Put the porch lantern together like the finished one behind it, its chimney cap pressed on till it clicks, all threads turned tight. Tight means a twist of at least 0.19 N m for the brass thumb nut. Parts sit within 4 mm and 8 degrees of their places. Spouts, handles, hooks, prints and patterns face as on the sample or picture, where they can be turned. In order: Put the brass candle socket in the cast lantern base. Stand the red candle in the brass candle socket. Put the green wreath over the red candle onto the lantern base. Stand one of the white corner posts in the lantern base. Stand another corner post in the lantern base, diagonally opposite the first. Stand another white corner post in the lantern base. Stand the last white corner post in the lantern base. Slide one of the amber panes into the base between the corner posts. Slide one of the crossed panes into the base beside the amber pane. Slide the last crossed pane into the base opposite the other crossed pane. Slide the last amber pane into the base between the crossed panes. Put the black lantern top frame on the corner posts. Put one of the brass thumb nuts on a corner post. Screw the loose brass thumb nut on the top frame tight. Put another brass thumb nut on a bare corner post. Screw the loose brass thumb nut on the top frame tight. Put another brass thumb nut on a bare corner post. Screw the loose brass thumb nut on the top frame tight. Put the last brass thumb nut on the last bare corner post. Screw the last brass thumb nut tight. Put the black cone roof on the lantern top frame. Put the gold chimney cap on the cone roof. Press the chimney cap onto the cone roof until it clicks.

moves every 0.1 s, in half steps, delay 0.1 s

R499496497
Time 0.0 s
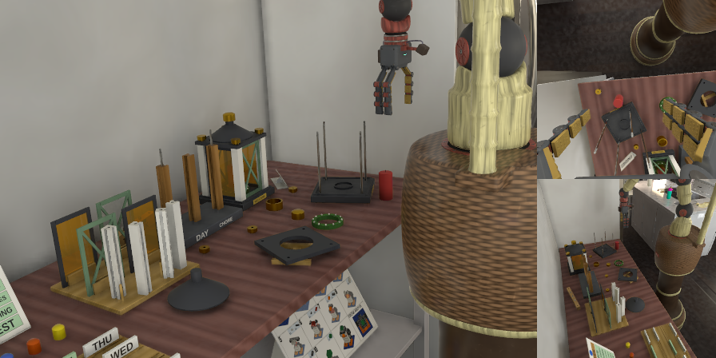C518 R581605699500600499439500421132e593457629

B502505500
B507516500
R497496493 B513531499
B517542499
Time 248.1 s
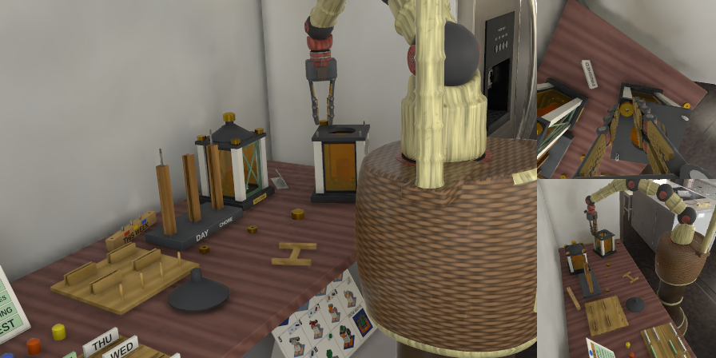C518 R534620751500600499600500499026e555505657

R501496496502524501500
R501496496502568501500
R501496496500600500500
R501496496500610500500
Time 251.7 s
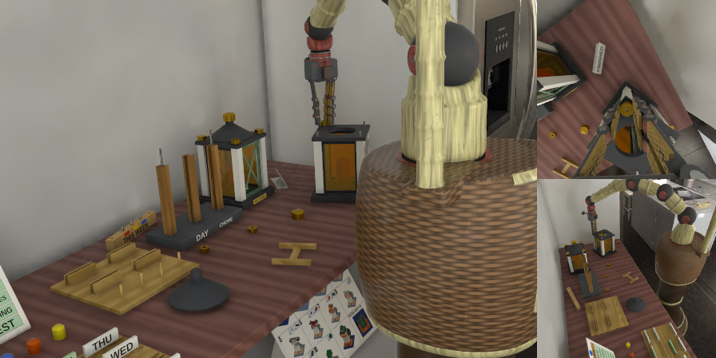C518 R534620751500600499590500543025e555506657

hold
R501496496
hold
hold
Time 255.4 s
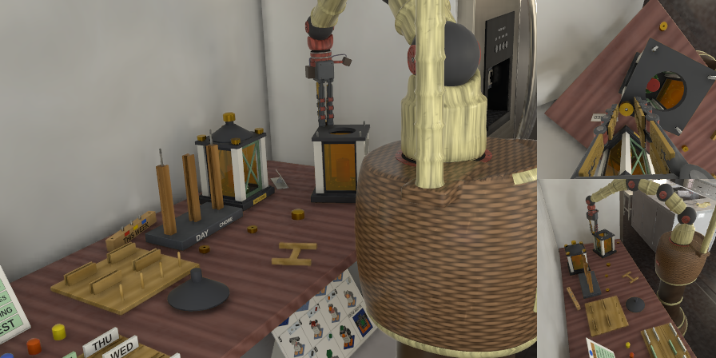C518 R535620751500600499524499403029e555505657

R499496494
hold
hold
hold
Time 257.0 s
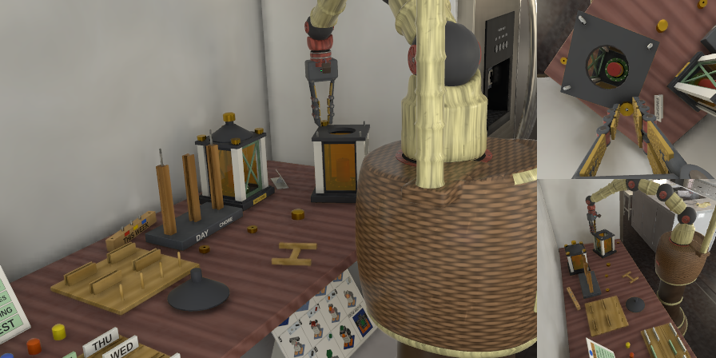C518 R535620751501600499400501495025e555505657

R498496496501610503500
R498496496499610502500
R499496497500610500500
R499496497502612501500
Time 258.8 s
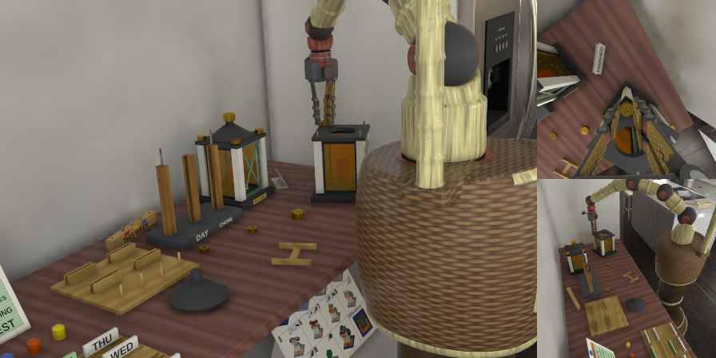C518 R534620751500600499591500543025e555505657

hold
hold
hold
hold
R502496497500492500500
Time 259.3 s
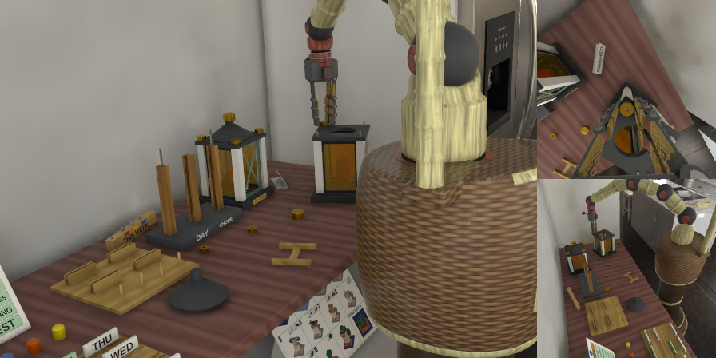C518 R534620751500600499591500542034e555505657

R501496496500458500500
R499496497502420501500
R499496497502400501500
R501496496501398498500
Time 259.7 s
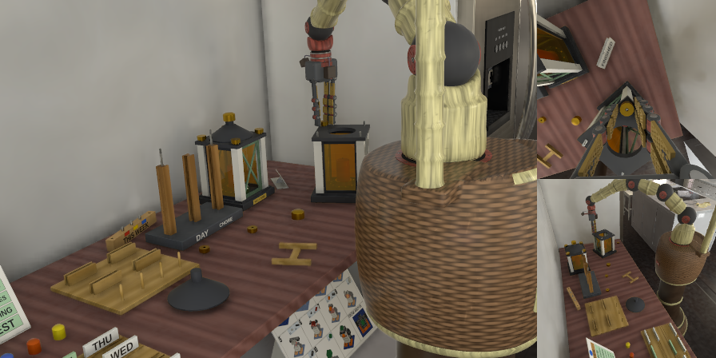C518 R534620751500600499573500568034e555505657

R501496496501398498500
R501494496500398500500
R502494497500398500500
R502494497500398500500
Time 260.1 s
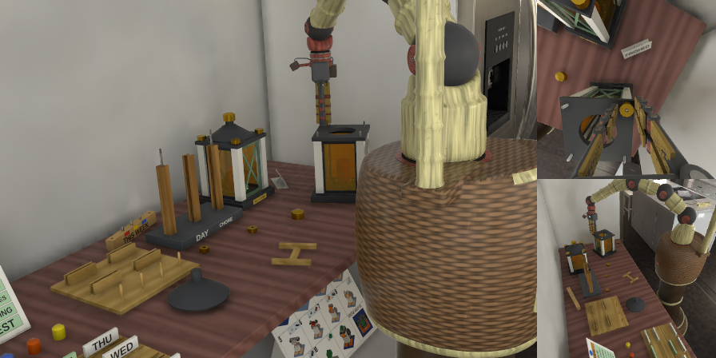C518 R534620751500600500505500600034e555505657

R501496496500398500500
R501496496500398500500
R501496496500398500500
R499496497500398500500
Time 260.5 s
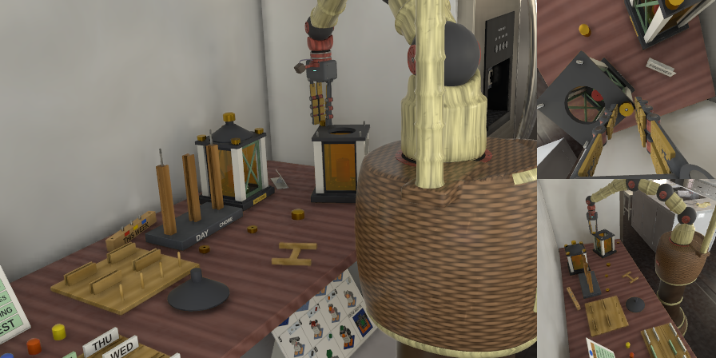C518 R534620751500600500435500576034e555505657

R499496497500398500500
R501496496500398500500
R501496496500398500500
R501496496500398500500
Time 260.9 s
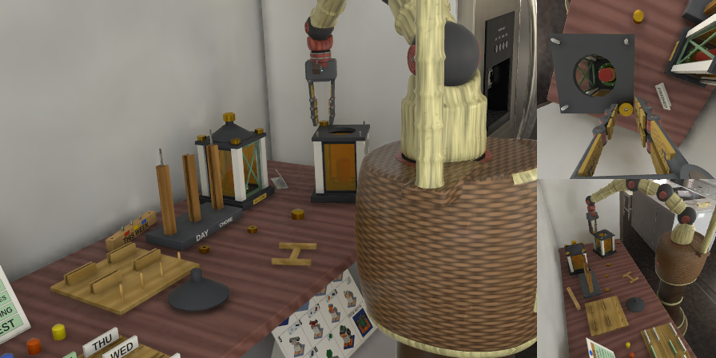C518 R534620751500600499400500509034e555505657

R501496496500398500500
R501496496502398501500
R501496498502398501500
R502494497501398498500
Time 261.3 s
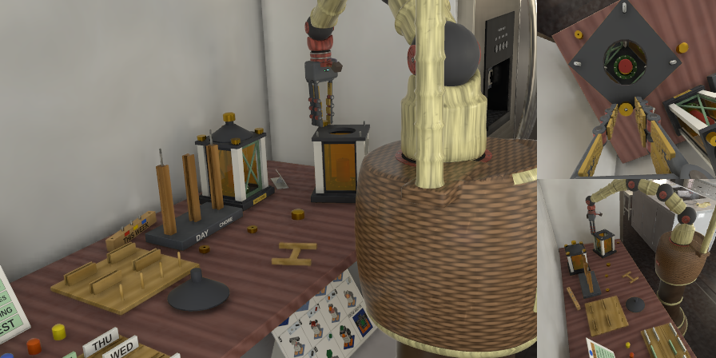C518 R534620751500600499422500437034e555505657

R501494496501398498500
R499496494500404500500
R501496496500440500500
hold
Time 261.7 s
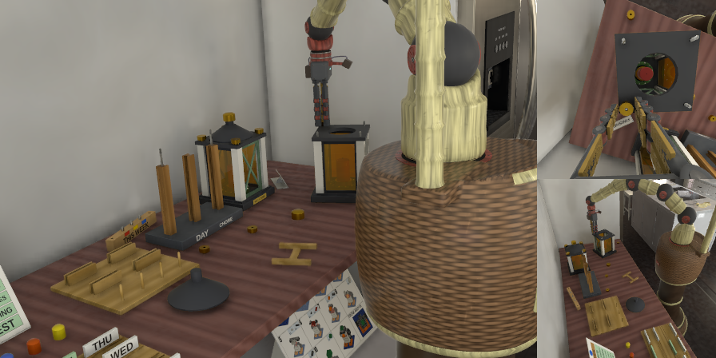C518 R534620751500600500486500401034e555505657

hold
R501496496500500500500
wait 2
R499496497500500500479
hold
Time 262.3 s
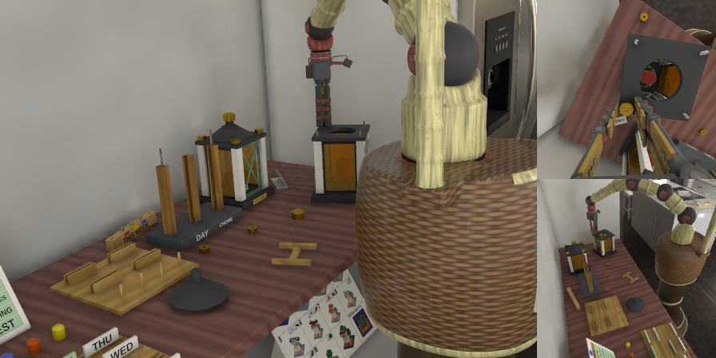C518 R534620751500600499495499400034e555505657

hold
hold
hold
hold
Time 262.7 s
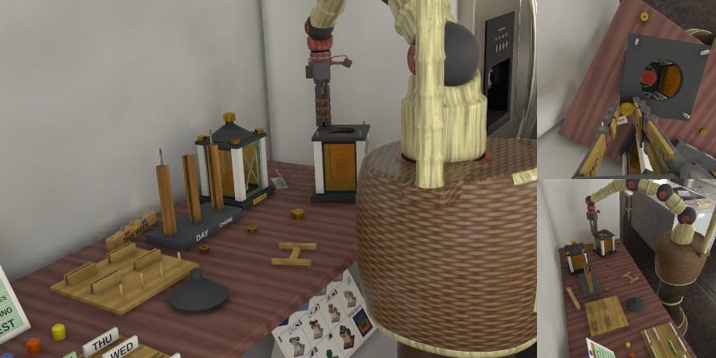C518 R534620751500600499495499400026e555505657

hold
hold
R502496494500508500500
R502496494500544500500
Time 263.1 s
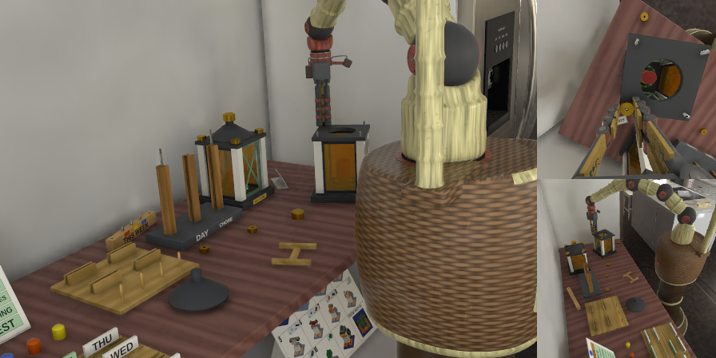C518 R534620751500600499495499400025e555505657

R502496494500580500500
R502496494500598500500
R501496496500602500500
R499496494500604500500
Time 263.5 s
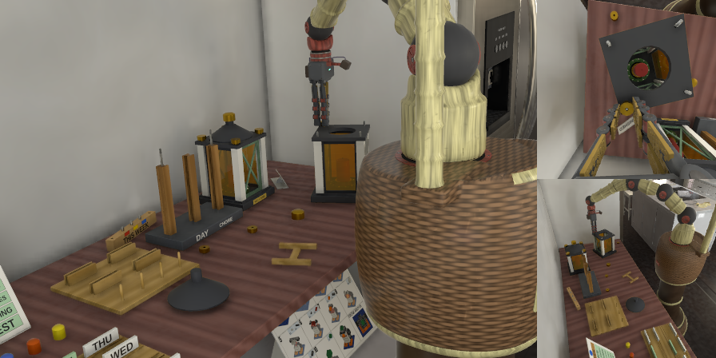C518 R534620751500600499448500415025e555505657

R499496494500604500500
R499496494500602500500
R499496494500602500500
R499496494500602500500
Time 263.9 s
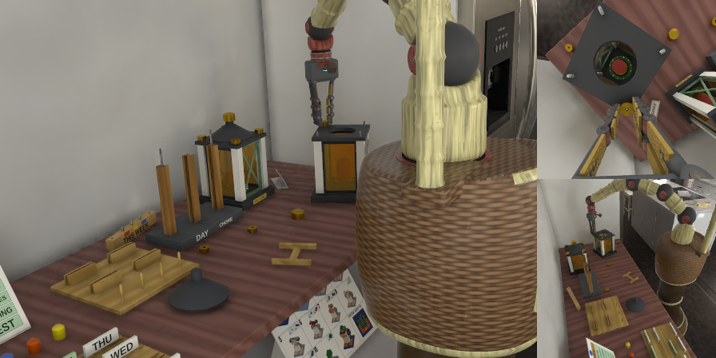C518 R535620751500600499403500475025e555505657

R499496494500602500500
R499496494500604500500
R498496496500604500500
R498496496500602500500
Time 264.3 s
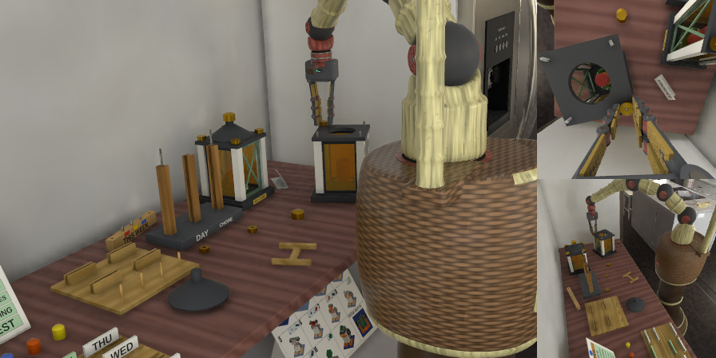C518 R535620751500600500413500549025e555505657

R498496496500602500500
R498496496500602500500
R498496496500602500500
R498496496500602500500
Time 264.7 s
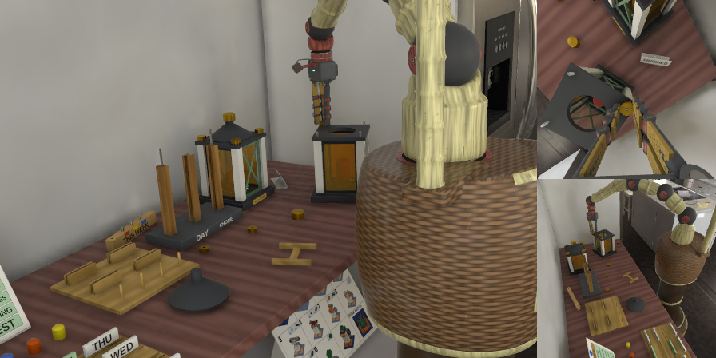C518 R535620751500600500471500596025e555505657

R497496498500602500500
R498496499500604500500
R498496499502604501500
R498496499502602501500
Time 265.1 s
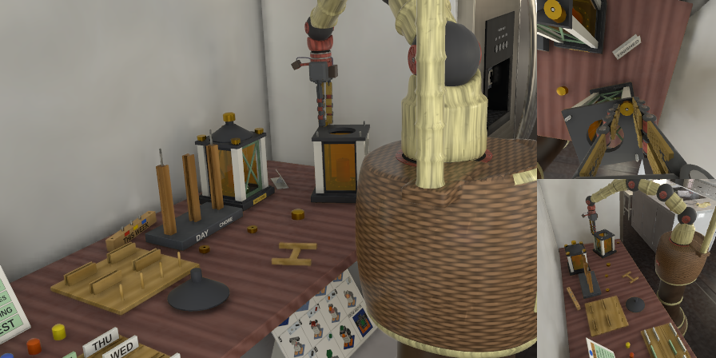C518 R535620750501600499546500589025e555506657

R499496497502594501500
R499496497502560501500
R499496497500522500500
hold
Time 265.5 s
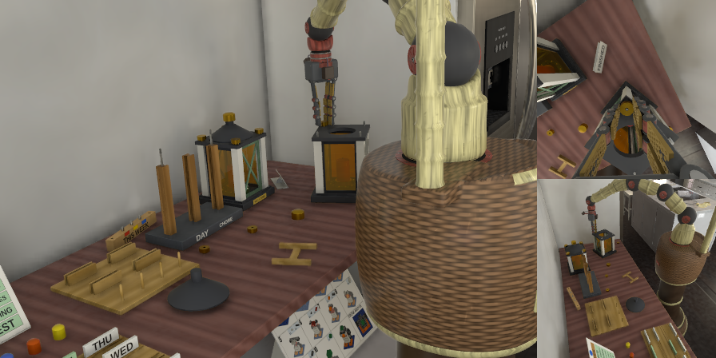C518 R534620750500600500590500544025e555505657

hold
R499496497502500501510
R501496498502500501509
hold
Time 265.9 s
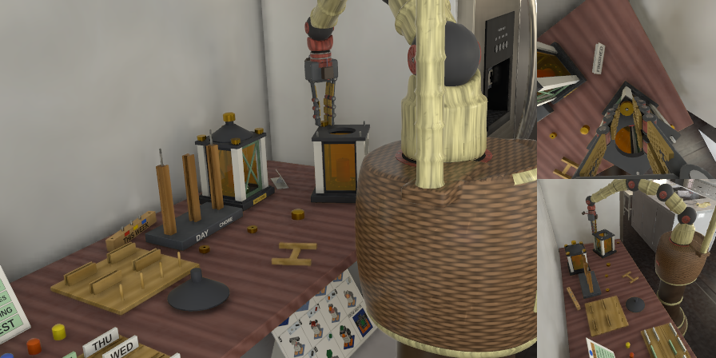C518 R534620750500600500591500542025e555505657

hold
R501496496
hold
R501494496500492500500
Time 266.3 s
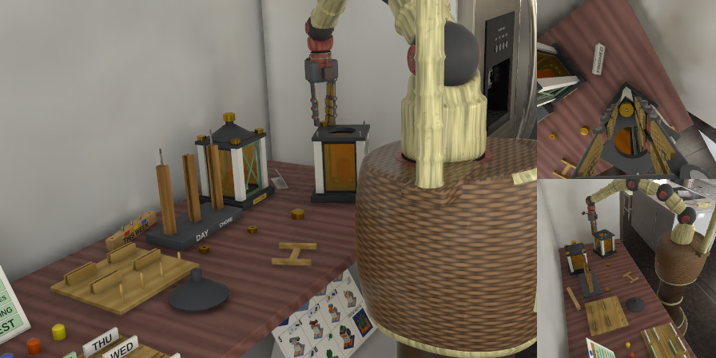C518 R534620751500600500591500542034e555505657

R501494496500458500500
R501496496500420500500
R501496496500402500500
R501496496500400500500
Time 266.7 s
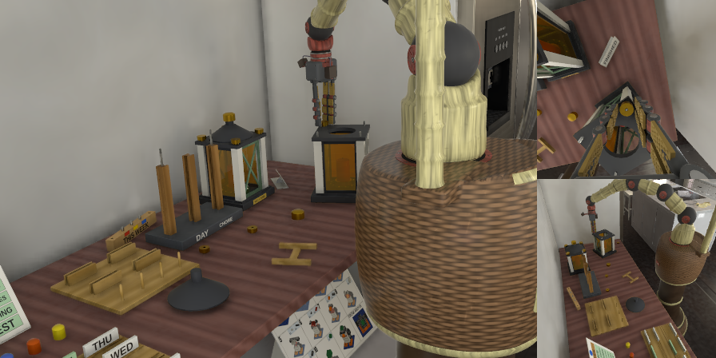C518 R534620751500600500567500575034e555505657

R501496496500398500500
R501496496500398500500
R501496496500398500500
R501496496502400501500
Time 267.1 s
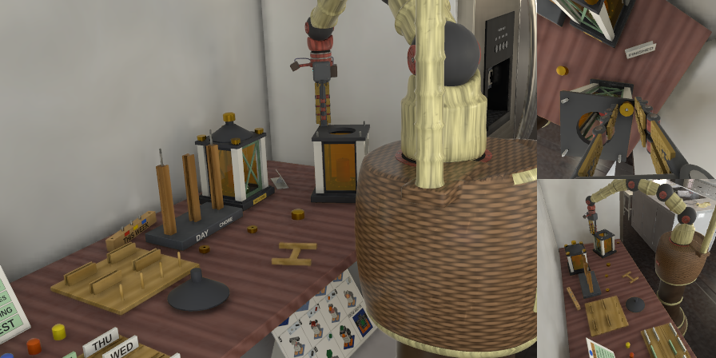C518 R534620751500600499497501600034e555505657

R501496496502400501500
R501494496500398500500
R499494497501398498500
R499496497501400498500
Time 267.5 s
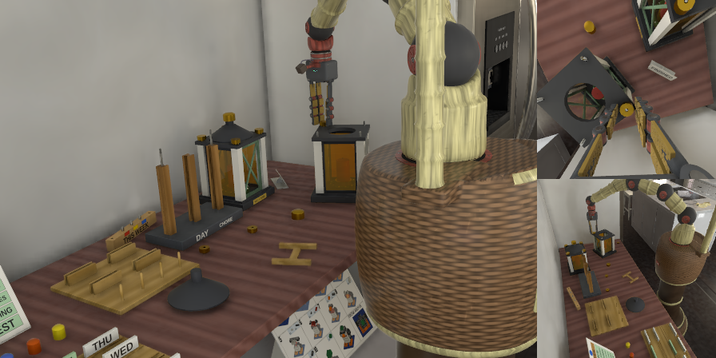C518 R534620750500600500429500570034e555505657

R501496496500400500500
R501496496500398500500
R502496497500398500500
R501496496500398500500
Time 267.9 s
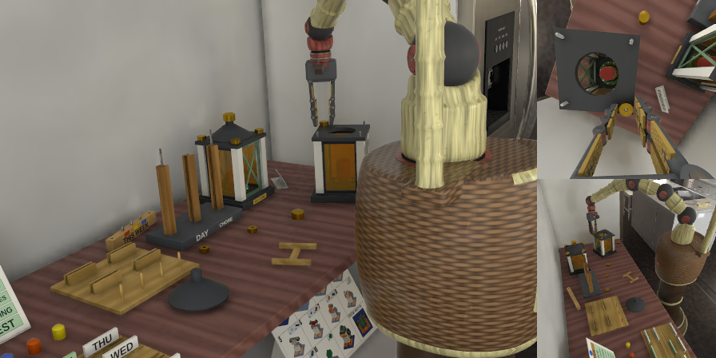C518 R534620750500600500400500502034e555505657

R501494496500400500500
R501496496500400500500
R501496496500398500500
R501496496500398500500
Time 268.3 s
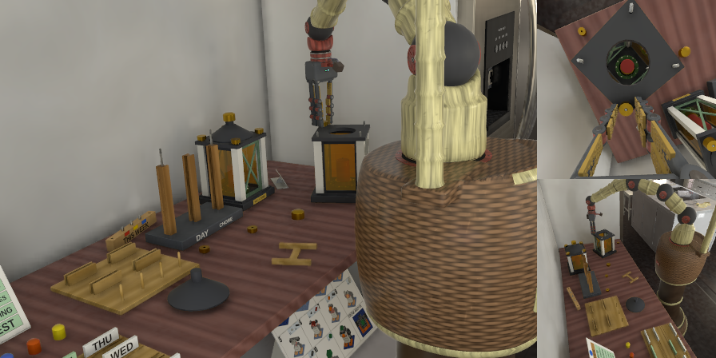C518 R534620750500600499426500433034e555505657

R499496497502400501500
R499496497502406501500
R501494496501440498500
hold
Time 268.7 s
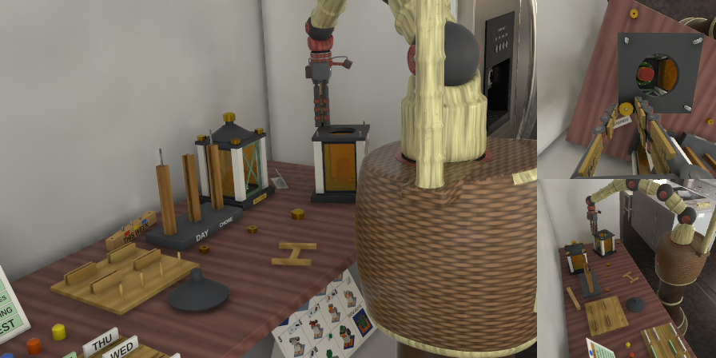C518 R534620751500600500487500401034e555505657

R501496496500498500500
hold
hold
R501496496500500500479
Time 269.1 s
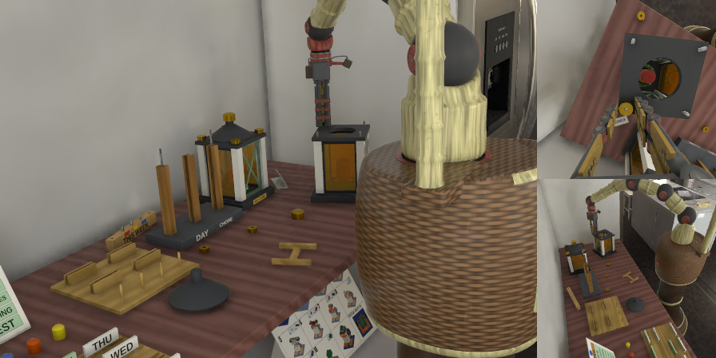C518 R534620751500600499491499400034e555505657

R501496496
hold
hold
hold
hold
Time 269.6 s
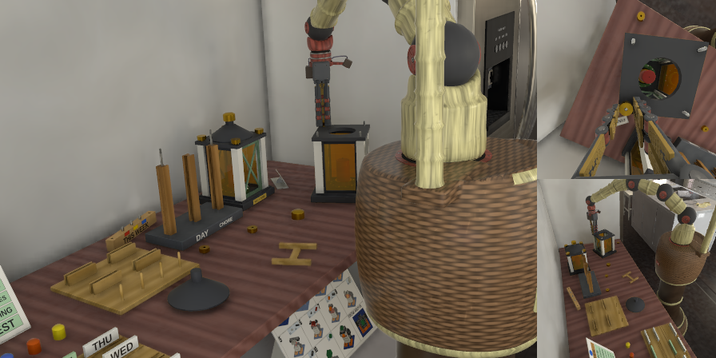C518 R534620751500600500491500400026e555505657

hold
hold
hold
hold
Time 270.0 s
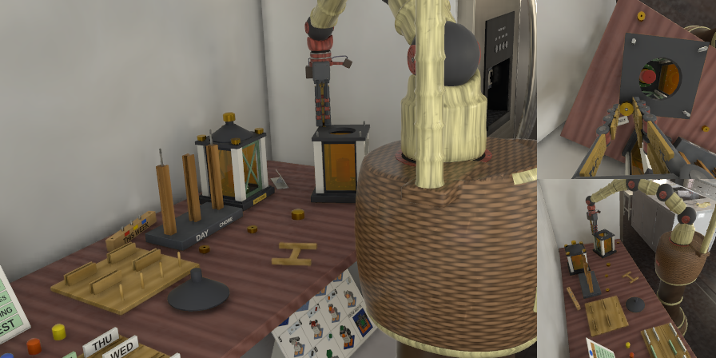C518 R534620751500600500491500400025e555505657

R501496496500508500500
R501496496500544500500
R501496496500582500500
R501496496500600500500
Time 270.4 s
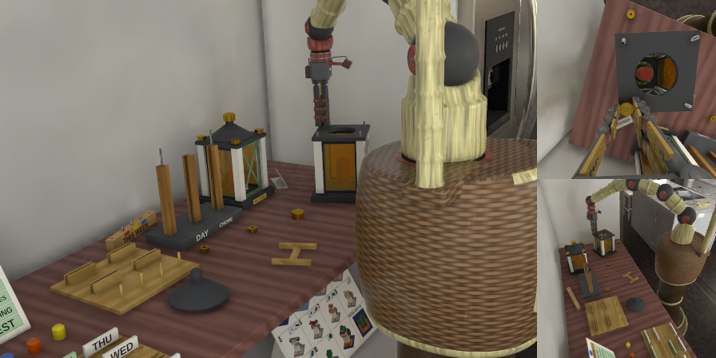C518 R534620751500600500469500405025e555505657

R501496496500604500500
R501496496500604500500
R499496494500604500500
R499496494500604500500
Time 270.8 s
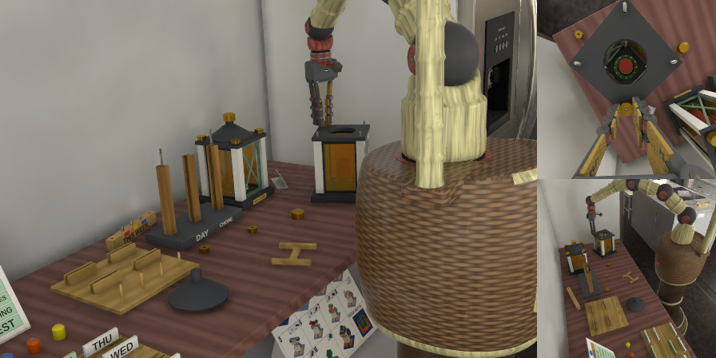C518 R534620751500600500411500454025e555505657

R499496494500604500500
R499496494500604500500
R499496494500604500500
R499496494500604500500
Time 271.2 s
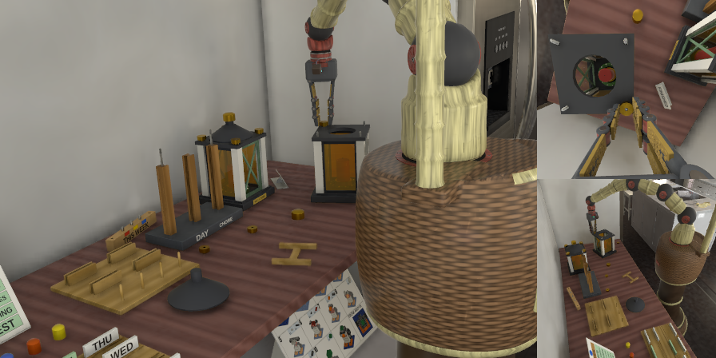C518 R535620751500600500404500529025e555505657

R499496494500604500500
R499496494500606500500
R499496494500606500500
R499496494500606500500
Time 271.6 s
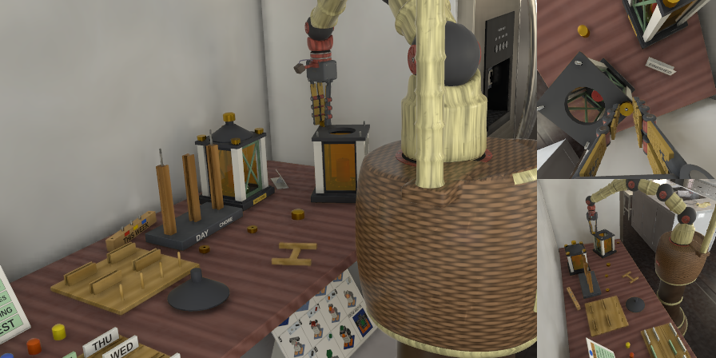C518 R535620751500600500452501588025e555505657

R499496494502608501500
R501496496502608501500
R499496497500606500500
R502496497500606500500
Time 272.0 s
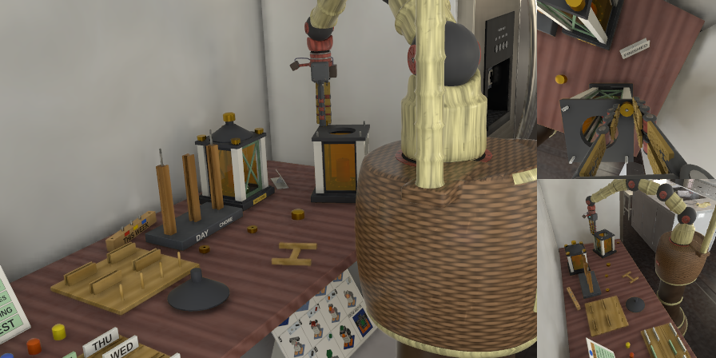C518 R534620751500600500528500596025e555505657

R502496494500600500500
R502496494500566500500
hold
hold
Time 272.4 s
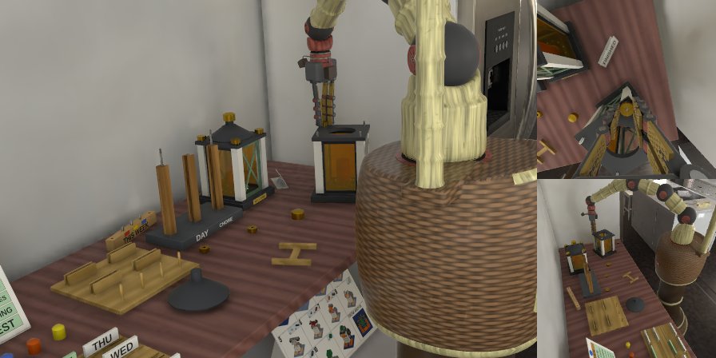C518 R534620751500600499576500566025e555505657

hold
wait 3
R501496496502516501500
R501496496502530501500
R501496496500536500500
